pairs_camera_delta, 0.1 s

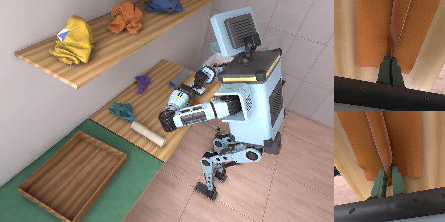R 205 -97 1743, -16 68 72, -79 -52 32, 12. L 87 11 1617, -15 69 71, 79 52 -33, 2. Base. Camera 1149, 10 -71 -69

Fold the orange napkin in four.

R: position x=+4 y=+6 z=+2 rotation rx=-0.1 ry=+0.0 rz=+0.0 grip=-5 | L: position x=+4 y=+6 z=+1 rotation rx=+0.0 ry=-0.1 rz=+0.0 grip=-2
